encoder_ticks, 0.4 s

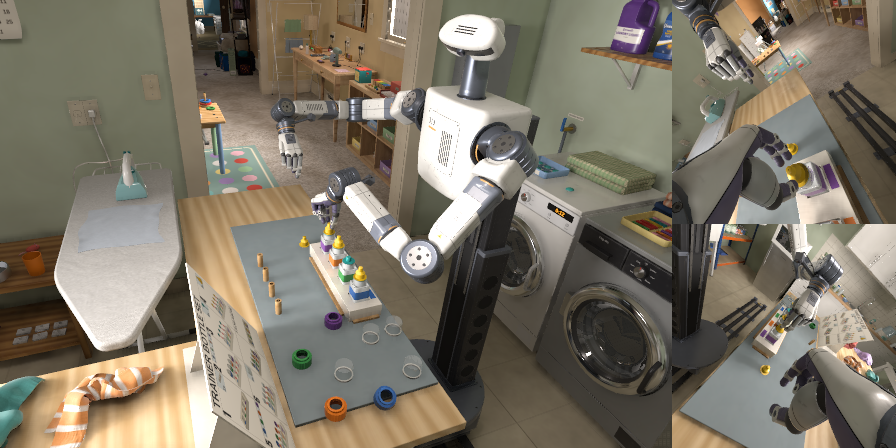R joints 33 71 -29 94 111 -88 -76, 450 -386 227, 0 1 -100, 0 100 1, 16, tips 15 25 124, 15 69 126, 6 43 74, -10 40 66, -22 39 59. L joints 45 11 -63 104 52 -73 -5, 414 -126 158, -1 -3 -100, -18 98 -2, 27, tips 15 -25 124, 24 -68 125, 6 -66 126, -10 -43 56, -22 -42 51. Torso joints 829. Base. Camera 850 1027 866, -32 -80 -50, -94 35 4
2424,2856,1722,3116,3309,1051,1183,16,15,25,124,15,69,126,6,43,74,-10,40,66,-22,39,59,2559,2172,1328,3231,2644,1217,1987,27,15,-25,124,24,-68,125,6,-66,126,-10,-43,56,-22,-42,51,829,0,0,2048

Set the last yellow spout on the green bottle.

2425,2856,1722,3114,3308,1050,1182,16,15,25,124,15,68,126,6,43,74,-10,40,66,-21,39,58,2608,2098,1333,3160,2654,1199,1995,40,15,-19,124,24,-75,125,6,-74,126,-10,-42,62,-22,-40,59,829,0,0,2048
